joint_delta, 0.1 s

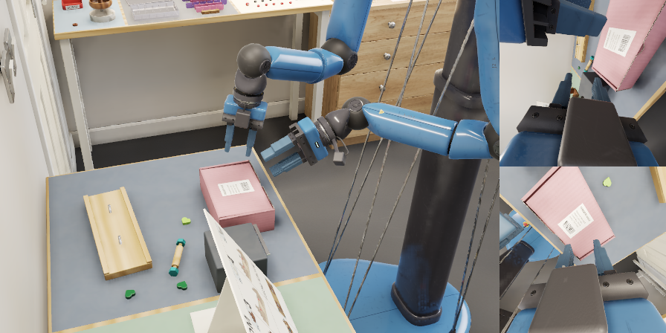R joints -28 8 104 -5 -103 -39, 468 -31 159, 17 0 -99, 89 -42 15, 40. L joints -47 -25 115 -57 -52 -22, 418 69 171, 91 0 -43, -43 0 -91, 40. Torso joints 803. Base. Camera 774 1085 914, -23 -78 -57, -96 29 0

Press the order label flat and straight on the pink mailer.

done
